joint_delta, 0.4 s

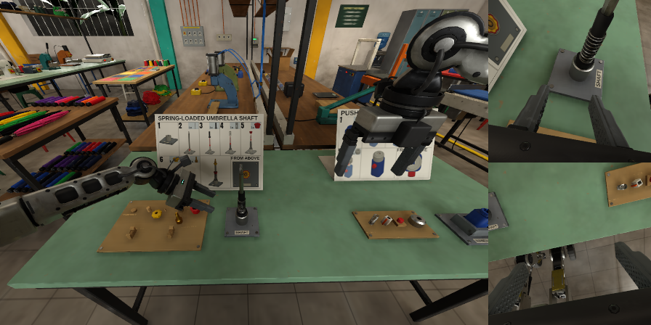R joints 115 60 -96 110 -73 101 -129, 393 -261 289, 0 0 -100, 0 -100 0, 110. L joints 62 46 -76 86 -62 53 -67, 486 97 90, 4 -78 -63, -100 -5 0, 51. Torso joints 397. Base. Camera 127 -2 505, 80 -1 -59, -2 -100 0

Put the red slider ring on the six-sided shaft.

L505539494432476549469504
